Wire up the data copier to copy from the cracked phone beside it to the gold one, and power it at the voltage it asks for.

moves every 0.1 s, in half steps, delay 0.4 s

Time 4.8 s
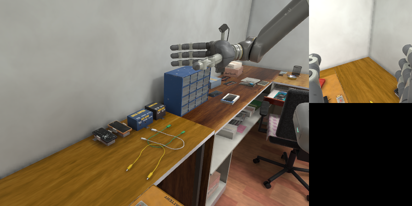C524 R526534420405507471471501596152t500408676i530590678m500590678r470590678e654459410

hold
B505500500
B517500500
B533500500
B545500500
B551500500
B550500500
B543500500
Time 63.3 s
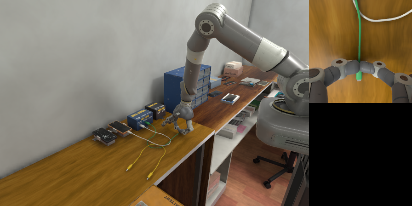C524 R535656501488599498430492571000t500487658i530610668m500506661r470612667e553503450

hold
Rr500499500
Ri500497501r500497501
Ri500514492r500512492
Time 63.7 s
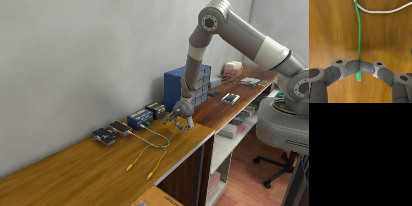C524 R535653501488599498430493571000t500487658i530602673m500506661r470607671e554501449

Rr500514491
Ri500514492r500514491
Ri500514491r500511491
Ri500513490
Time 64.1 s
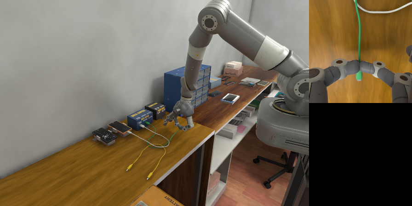C524 R535652501488599498430493571000t500487658i530596676m500506661r470603672e554501449

Ri500512490r500505496
Ri500509492
Ri500505496r500505496
Rr500504496
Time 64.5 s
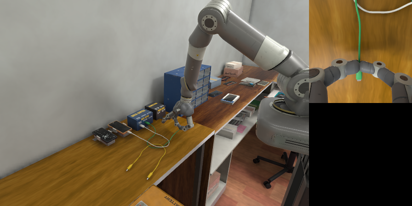C524 R535652501488599498430493571000t500487658i530617663m500506661r470619662e554501449

Ri500501499r500503497
Rr500504496
hold
hold
R513496514500494500500r500504496
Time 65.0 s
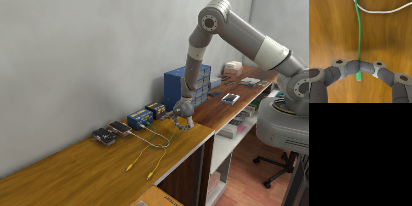C524 R535652501488599498430493571000t500487658i530625656m500506661r470623658e554501449

R529490530500488500500
R544486544500484500500e519492533
R554484555501480498500
R560478562501476498500
R557470563503470499500
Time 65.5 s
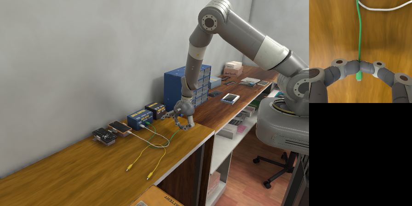C524 R538651504488599498427493568000t500487658i530626655m500506661r470625656e556500452

R526454539503462499500
R488440509503454499500
R452440479504458497500
R433450459502466496500e492478443
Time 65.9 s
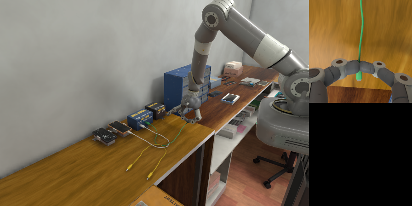C524 R550646517489599497415492552000t500487658i530626655m500506661r470626656e563497461

R427458451501470498500e488484443
R425462450500474500500e492486448
R424468447500476500500
R423474445500474500500
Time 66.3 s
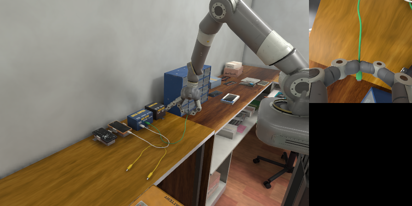C524 R545635515491599496404492526000t500487658i530626655m500506661r470626656e566492458

R420484445500474500500
R421494444500474500500
R421504444500472500500
R421510444502472501500e472522471
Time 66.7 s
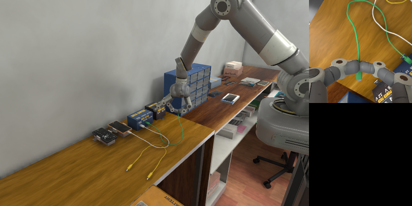C524 R528627504492600495400492506000t500487658i530626655m500506661r470626656e564489446

R421516444502472501500e470528472
R423522445500472500500e469532481
R425526446499472502500e470534484
R424526447501472503500
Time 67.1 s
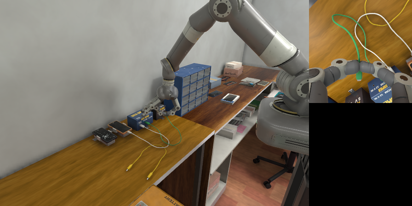C524 R510626491494600494401493485000t500487658i530626655m500506661r470626656e561490439

R424528447501470503500
R424530447499470502500
R425534450499474502500
R425540454501476503500
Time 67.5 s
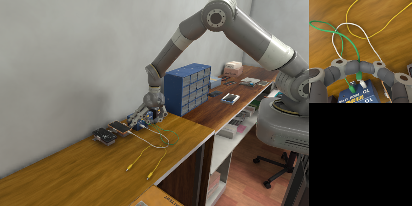C524 R493632479495600493407493464000t500487658i530626655m500506661r470626656e553497434

R427546458501478503500
R429552464499478502500
R434550475499478502500
R439544487500480504500
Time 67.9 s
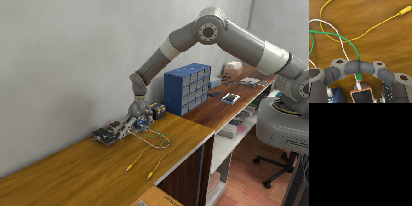C524 R476639467496600492417493444000t500487658i530626655m500506661r470626656e546508432

R445530504500488504500
R454518518499496502500
R464510524
R477504522
